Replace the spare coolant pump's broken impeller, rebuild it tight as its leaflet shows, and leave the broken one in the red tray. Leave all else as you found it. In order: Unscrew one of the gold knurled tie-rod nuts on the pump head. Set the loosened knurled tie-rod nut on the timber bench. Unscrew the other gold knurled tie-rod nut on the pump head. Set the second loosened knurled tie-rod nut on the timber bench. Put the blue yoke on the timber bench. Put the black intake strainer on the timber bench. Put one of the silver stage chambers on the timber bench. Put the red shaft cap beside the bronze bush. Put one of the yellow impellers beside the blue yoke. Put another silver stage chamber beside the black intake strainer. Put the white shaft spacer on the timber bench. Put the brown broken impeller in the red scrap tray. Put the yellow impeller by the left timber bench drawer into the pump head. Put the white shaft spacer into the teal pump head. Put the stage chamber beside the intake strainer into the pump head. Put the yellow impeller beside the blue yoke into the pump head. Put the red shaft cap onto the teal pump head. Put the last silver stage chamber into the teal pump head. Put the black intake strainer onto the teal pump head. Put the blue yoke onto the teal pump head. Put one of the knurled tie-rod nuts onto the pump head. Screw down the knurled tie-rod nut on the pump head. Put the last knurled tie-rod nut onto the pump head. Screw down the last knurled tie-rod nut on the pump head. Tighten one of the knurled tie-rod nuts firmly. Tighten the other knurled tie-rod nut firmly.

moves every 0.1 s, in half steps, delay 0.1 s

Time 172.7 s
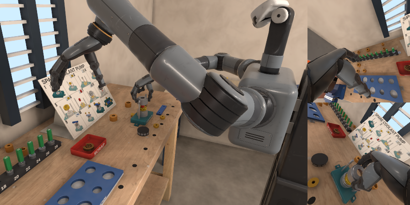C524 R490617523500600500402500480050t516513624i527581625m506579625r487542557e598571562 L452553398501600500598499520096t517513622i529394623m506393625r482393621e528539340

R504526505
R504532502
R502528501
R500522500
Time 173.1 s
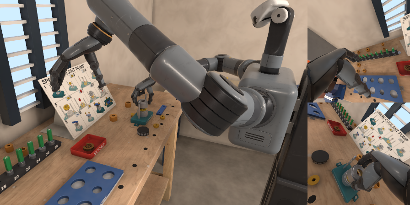C524 R491622524500600500402500480050t516513624i527581625m506579625r487542557e599573562 L452553398501600500598499520096t517513622i529394623m506393625r482393621e528539340

R500518500
R501518498
R501518498
R500510500
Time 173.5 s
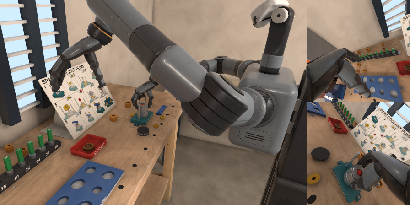C524 R491627524500600500402500480050t516513624i527581625m506579625r487542557e599575562 L452553398501600500598499520096t517513622i529394623m506393625r482393621e528539340

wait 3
Rt501510499i500495500m500496499
Rt500501500i500500501m500499500
R500498500t500499500i500501500m500501500
R500494500t500498500i500501500m500501500
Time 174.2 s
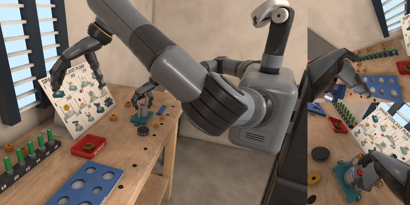C524 R491627524500600500402500480052t517512624i527582625m506580625r487542557e599576562 L452553398501600500598499520096t517513622i529394623m506393625r482393621e528539340

R500472500t500498500i500502499m500502500e501478503
R501444498t500498500i500502500m500503500
R503420490500506500500t500492500i501508500m500508500r500499504
R504412475500512500500t500489500i501511500m500512500r500498506
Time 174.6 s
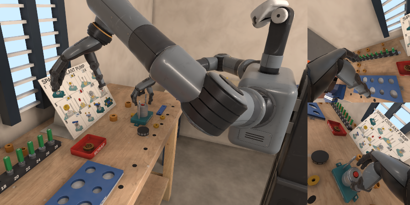C524 R491619523500600500402500481058t516510624i527585625m506583625r487542557e599572562 L452553398501600500598499520096t517513622i529394623m506393625r482393621e528539340

R505436444500520500500i501508500m500509500r500498506
R508472413501526498500r500499506
R507498397501528498500r500500504
R507514397500528500500
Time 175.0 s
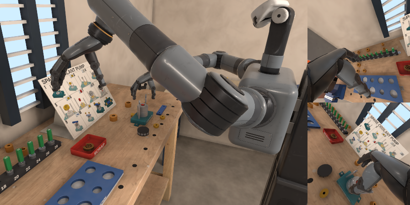C524 R492608510500600500400500497078t516500624i528594625m506594625r487540565e594568561 L452553398501600500598499520096t517513622i529394623m506393625r482393621e528539340

R507544411500528500500
R508570430500528500500r500500501e449540468
R506590455500528500500e461546470
R503596474499528502500e475550475
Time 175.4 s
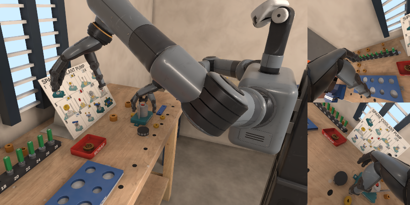C524 R494619492500600500402500518078t516499624i528594625m506594625r487540566e582575555 L452553398501600500598499520096t517513622i529394623m506393625r482393621e528539340

R502584488500520500500
R500560496500512500500
R500532500
R502510501
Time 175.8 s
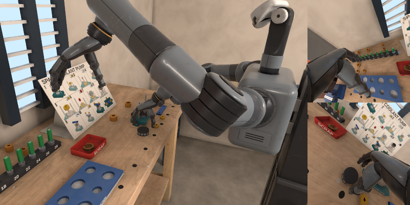C524 R494635489500600500405500532078t516499624i528594625m506594625r487540567e578584550 L452553398501600500598499520096t517513622i529394623m506393625r482393621e528539340

hold
R500500500
R499498497
R499490493
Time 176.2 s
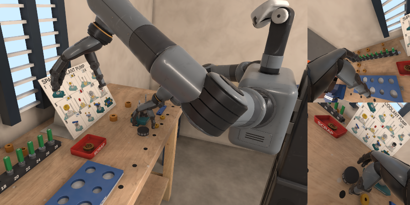C524 R494635489500600500405500531078t516499624i528594625m506594625r487540567e579585550 L452553398501600500598499520096t517513622i529394623m506393625r482393621e528539340

R498482487
R498494487
R498512492
R499514497
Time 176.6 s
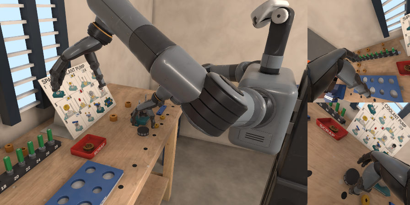C524 R493634487500600500405500531078t516499624i528594625m506594625r487540567e577585549 L452553398501600500598499520096t517513622i529394623m506393625r482393621e528539340

hold
hold
R501500498
R501504498t500502500i500498500m500497500
R500526500t500508500i499493500m500492500
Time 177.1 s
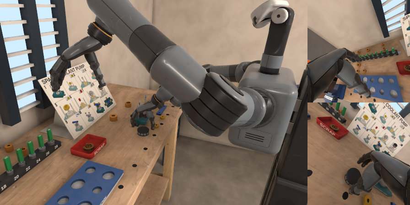C524 R493635487500600500405500531078t516499624i528594625m506594625r487540567e577585549 L452553398501600500598499520096t517513622i529394623m506393625r482393621e528539340

R500546500t500512500i499489500m500488500
R502536501t500511500i499489500m500488500
Rt500511500i499489500m500489500
Rt500509500i500496500m500495500
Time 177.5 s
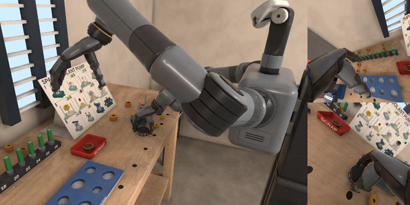C524 R493642487500600500405500531060t516508624i527585625m506584625r487540567e577589548 L452553398501600500598499520096t517513622i529394623m506393625r482393621e528539340

R501500498t501501500i500500499m500499500
Rt501508499i500497499m500496498r500500498
R500498500t501515498i499492499m500492497r500500497
R500480500t501518498i499491500m500491498r500500497e498484504
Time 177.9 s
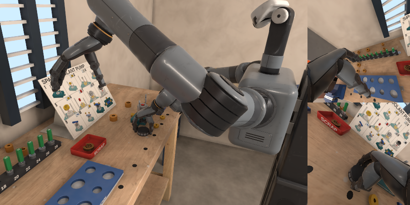C524 R494642487500600500405500531052t517511624i527581624m506580625r487540566e577589548 L452553398501600500598499520096t517513622i529394623m506393625r482393621e528539340

R500456500t501519497i499490499m500489498r500500497
R501430503i499490499r500500497
R501410507r500500497
R500400513r500500497e500452513
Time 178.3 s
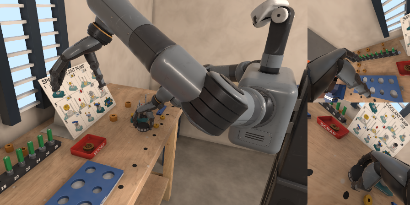C524 R494636487500600500405500531050t517512623i527580625m506579624r487540563e577585549 L452553398501600500598499520096t517513622i529394623m506393625r482393621e528539340

R498400524e505446516
R495406538r500501497
R497416553
R494442574
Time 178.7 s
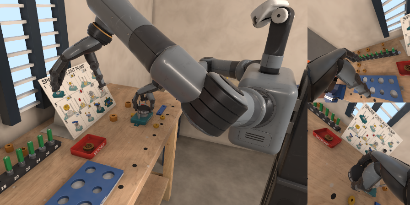C524 R493615491499600500405499531050t517512623i527580625m506579624r487540559e578574552 L452553398501600500598499520096t517513622i529394623m506393625r482393621e528539340

R492466591r500501499
R492488600
R493504598
R493536580e539502516
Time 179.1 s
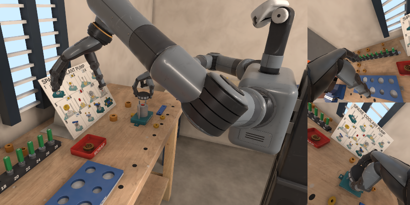C524 R492604510500600500405500531050t517512623i527580625m506579624r487542557e587570558 L452553398501600500598499520096t517513622i529394623m506393625r482393621e528539340

R494560554
R497564526
R500554509
R500530500
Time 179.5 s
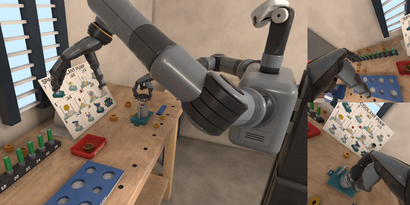C524 R491613523500600500405500531050t517512623i527580625m506579624r487542557e594573560 L452553398501600500598499520096t517513622i529394623m506393625r482393621e528539340

R501510498
hold
hold
R500508500
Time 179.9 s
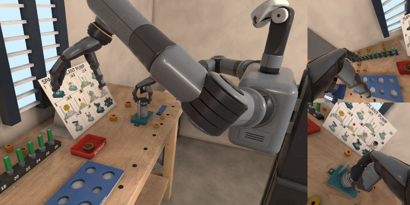C524 R491618523500600500405500531050t517512623i527580625m506579624r487542557e594575560 L452553398501600500598499520096t517513622i529394623m506393625r482393621e528539340

R502514501
R502518501
R503516499
hold
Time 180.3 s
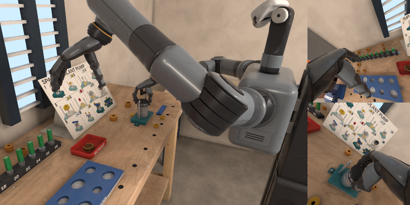C524 R491621523500600500405500531050t517512623i527580625m506579624r487542557e594576560 L452553398501600500598499520096t517513622i529394623m506393625r482393621e528539340

hold
R500502500t501514499i500493500m500492499r500501500
R500500500t500505500i500498500m500497500
R500498500t500499500i500501500m500501500r500499500
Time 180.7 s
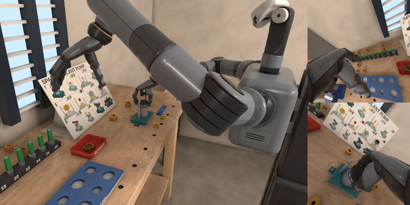C524 R491622523500600500405500531050t516512623i527580625m506579625r487542557e595576560 L452553398501600500598499520096t517513622i529394623m506393625r482393621e528539340

R500494500t500499500i500501500r500499500
R500484500t500499500i500502500m500502500
R500472500t500498500i500502500m500502500
R500470500t500495500i501505500m500506500r500500502
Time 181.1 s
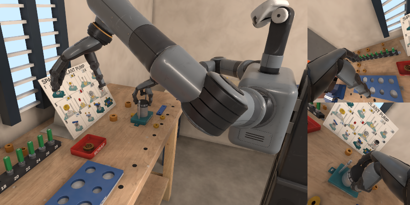C524 R491621523500600500405500531054t516510623i527581625m506580625r487542557e594576560 L452553398501600500598499520096t517513622i529394623m506393625r482393621e528539340

R500474500i501506500m500507500r500499505
R502484501t501497500r500499505
Ri500502500r500499506
Rr500500505
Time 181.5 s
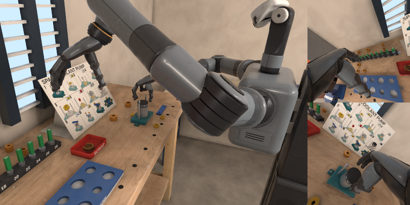C524 R491615523500600500405500531064t516506623i527587625m506587625r487541560e594574560 L452553398501600500598499520096t517513622i529394623m506393625r482393621e528539340

hold
Rr500500502
Rt500498500i500503500m500495499
Rt500493501i501508501m500478490
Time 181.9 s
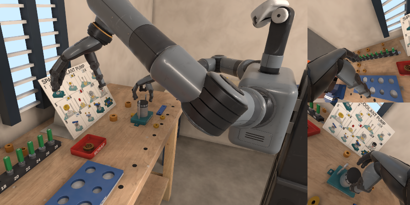C524 R491615523500600500405500531066t517505623i527588625m506588625r487541566e594574560 L452553398501600500598499520096t517513622i529394623m506393625r482393621e528539340

Rt500486500i501513500m500464473
Rt500485498i501513498m500465461
Ri501508498m500480463
hold
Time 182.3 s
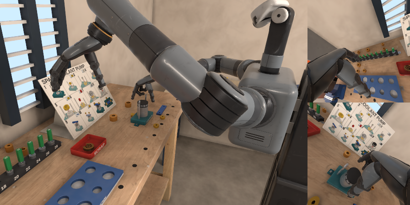C524 R491615523500600500405500531068t517491623i529603624m506548590r487540567e594574560 L452553398501600500598499520096t517513622i529394623m506393625r482393621e528539340

hold
Rt500499500m500499497
R500498500t500508502i499493502
R506480506500502500500t500514502i499488502
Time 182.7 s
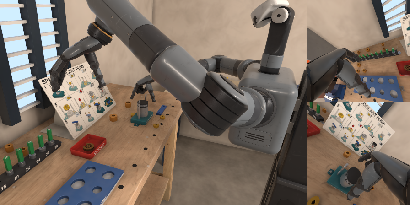C524 R491615523500600500405500531071t517487622i529606624m506544576r487540567e594574560 L452553398501600500598499520096t517513622i529394623m506393625r482393621e528539340

R516458517500506500500t500512501i498485500
R539460541500508500500t500509500i499490497e548466517
R562478563500510500500i499491491
R575494576500510500500i499489485
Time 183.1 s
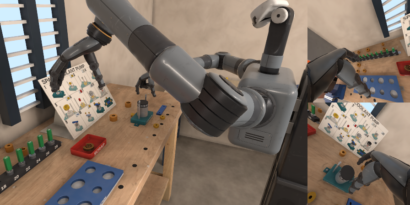C524 R495609528500600500406500535049t517501625i527589624m506544575r487540567e599569562 L452553398501600500598499520096t517513622i529394623m506393625r482393621e528539340

R576506579498510499500t500501496i499491488
R568526573498510499500t500506491i500497493
R559550563500510500500t500511485i500499498
R546576550501510498500t500509490
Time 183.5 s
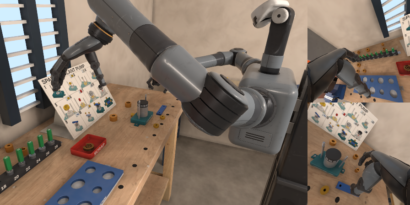C524 R512612545499600500410500543035t517509618i527578609m506544575r487540567e620564565 L452553398501600500598499520096t517513622i529394623m506393625r482393621e528539340

R533592536501512498500t500502503i499495499m500500499r500500499
R520600522500512500500t500499500i500499500m500501500r500500501
R511602513500510500500t500501498i500499500r500500501e496538500
R505586507500508500500t501507495i500496499m500500498r500500498 Le500500500
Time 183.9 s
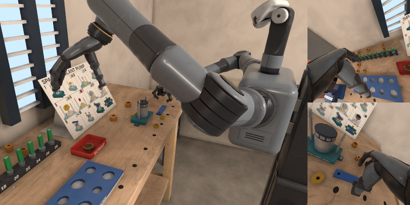C524 R519632552500600500413500550029t517514614i527575609m506544574r487540567e628567564 L452553398501600500598499520096t517513622i529394623m506393625r482393621e528539340

R502564501t500501495i500501500m500499500r500500499
R501536498500502500500t500500499i500499500
R500510500t500498498i501504501r500500501
hold
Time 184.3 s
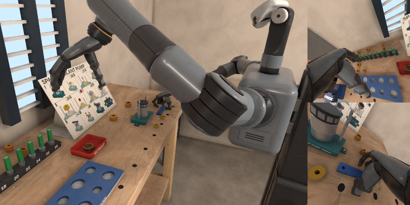C524 R519643553500600500415500552026t517516609i527574609m506543574r487540566e626574564 L452553398501600500598499520096t517513622i529394623m506393625r482393621e528539340

hold
hold
R498516499500498500500t500502500i500498500
R496530500t500508500i499492500
R498524499500498500500t500512500i499488500
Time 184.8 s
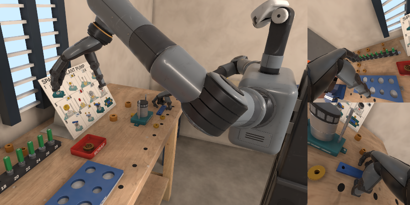C524 R519645553500600500415500552027t517516608i527577609m506543574r487540566e626575564 L452553398501600500598499520096t517513622i529394623m506393625r482393621e528539340

R500508500t500511500i499488500
Ri500495500
Rt500494500i500500499
Rt501496499i500497498m500501499r500500499
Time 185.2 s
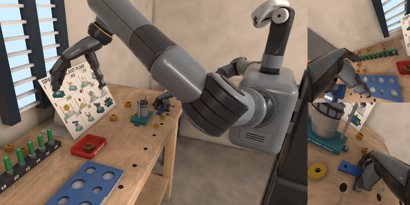C524 R519647553500600500414500551012t517526608i526566609m506543575r487540566e625577564 L452553398501600500598499520096t517513622i529394623m506393625r482393621e528539340

Rt501500498i500493497m500500497r500500497
Rt500505499i499492497
R503502499m500500497r500500497
R502484501t500508499i499492498m500500497r500500497
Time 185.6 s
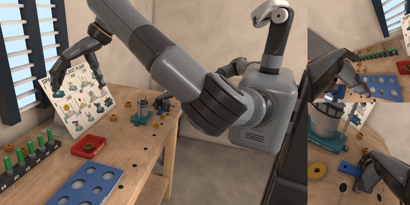C524 R519647553500600500414500551013t518524606i526564608m506543572r487540564e625577564 L452553398501600500598499520096t517513622i529394623m506393625r482393621e528539340

R500462500i499490497m500500497r500500497
R496430498t501508497i499489496m500500497r500500497
R496408495m500500497r500500497e503448504
R493396492
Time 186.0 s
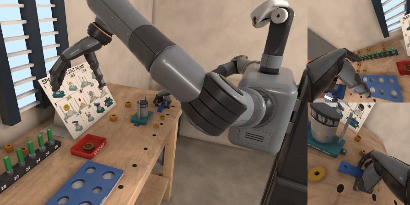C524 R518639553500600500414500551012t517526608i525564610m506544568r487540560e626573564 L452553398501600500598499520096t517513622i529394623m506393625r482393621e528539340

R490398485t502507497m500500497r500501498
R480402478
R470408468
R457424454m500501499r500501499
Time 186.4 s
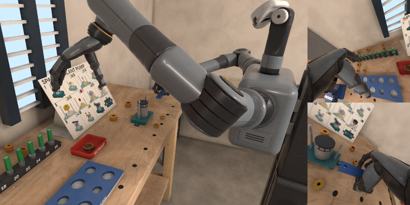C524 R517620551500600500414500552011t517526608i526564610m506544565r487541558e625564564 L452553398501600500598499520096t517513622i529394623m506393625r482393621e528539340

R444444443
R435470431500502500500
R431490426e397520485
R431508429e405518479
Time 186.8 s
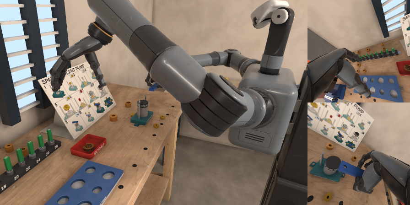C524 R504605538500600500415500552012t517526608i526564610m506545564r487542557e608567564 L452553398501600500598499520096t517513622i529394623m506393625r482393621e528539340

R437522435
R460536456
R485540481
R499528497
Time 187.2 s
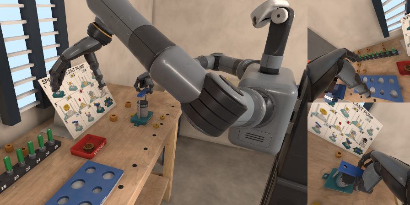C524 R492608525500600500415500552012t517526608i526564610m506545564r487542557e591571559 L452553398501600500598499520096t517513622i529394623m506393625r482393621e528539340

hold
hold
hold
hold
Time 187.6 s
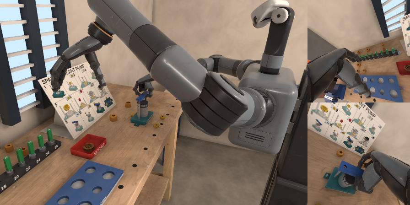C524 R491613524500600500415500552012t517526608i526564610m506545564r487542557e591573559 L452553398501600500598499520096t517513622i529394623m506393625r482393621e528539340

hold
R497504501
R496510500500498500500
R497514501
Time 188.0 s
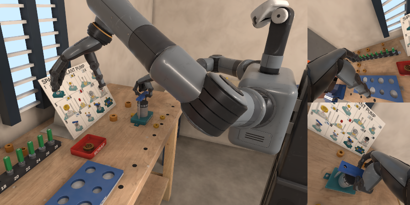C524 R491614524500600500415500552012t517526608i526564610m506545564r487542557e591573559 L452553398501600500598499520096t517513622i529394623m506393625r482393621e528539340

R500514500
R500508500
hold
hold
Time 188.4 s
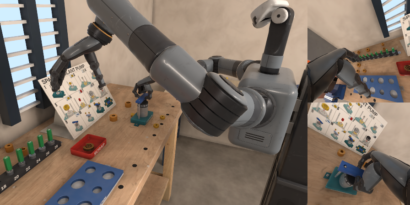C524 R491616524500600500414500552012t517526608i526564610m506545564r487542557e591575559 L452553398501600500598499520096t517513622i529394623m506393625r482393621e528539340

R500512500
R500524500
R500526500
R500518500
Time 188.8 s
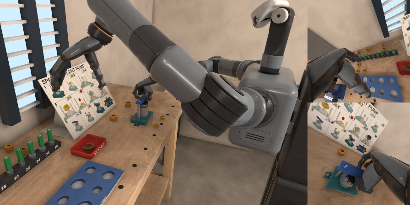C524 R491619524500600500414500552012t517526608i526564610m506545564r487542557e591576559 L452553398501600500598499520096t517513622i529394623m506393625r482393621e528539340

R500508500
R500506500
hold
hold
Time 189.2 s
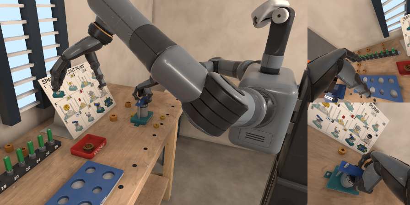C524 R491621524499600500414499552012t517526608i526564610m506545564r487542557e591577559 L452553398501600500598499520096t517513622i529394623m506393625r482393621e528539340

Rt500503499i499494497
R500504500t499500500i500499500
Rt500499500i500501500
R500498500t500498500i500502500
R500484500t500497500i500502500
R500466500t500497500i500503500
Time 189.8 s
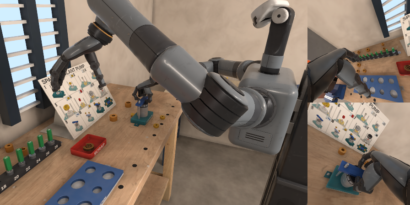C524 R491621524500600500414500552014t517524608i526566610m506545564r487542557e591577559 L452553398501600500598499520096t517513622i529394623m506393625r482393621e528539340

R500458500t501495500i501506500m500499504r500499504e499478502
R501462498t501498500m500500506r500499505e499480502
R503478499t500499500m500500506r500499505e497484501
Rm500500506r500499505e502496501
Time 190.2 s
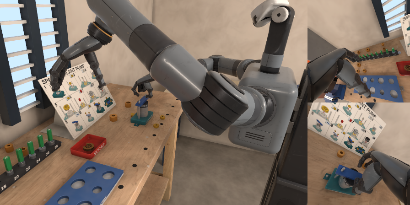C524 R490613524500600500414500552021t517520608i526571610m506544567r487541560e590573559 L452553398501600500598499520096t517513622i529394623m506393625r482393621e529538340

R499500502m500500505r500499505
hold
hold
Ri500500499m500500501
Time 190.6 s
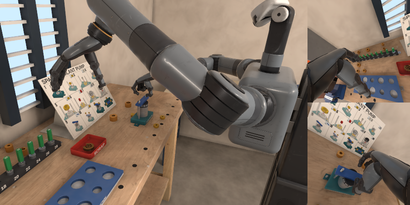C524 R491612524500600500414500552022t517520608i526572610m506544574r487540566e590573559 L452553398501600500598499520096t517513622i529394623m506393625r482393621e529538340

Ri500501501m500500501
Rt500495507i500508509m500501511
Rt500484514i501520515m500514533
Rt500473513i502526512m500544546
Rt500475506i502520504m500557535
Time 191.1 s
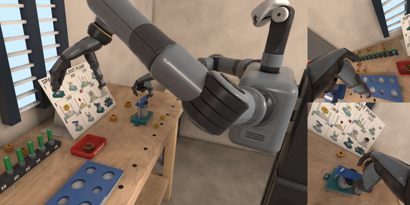C524 R491612524500600500414500552034t517514616i527583620m506546590r487540566e591573559 L452553398501600500598499520096t517513622i529394623m506393625r482393621e529538340

Ri501509500m500540515
Rt500493499i501506498m500524501
Rt500496499i500504499
Rt500498500
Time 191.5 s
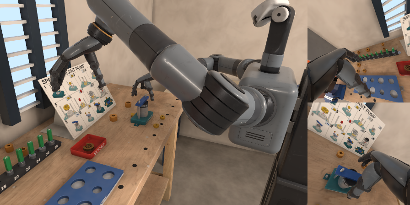C524 R491612524500600500414500552094t517490622i529603624m506598625r487540566e591573559 L452553398501600500598499520096t517513622i529394623m506393625r482393621e529538340

R501494498500496500500t500511502i499491502m500494500
R506480494500488500500t500517502i498484502m500488500
R514470482500478500500t500516501i499486501m500488500
R527470467500470500500t500511500i499490499m500488500
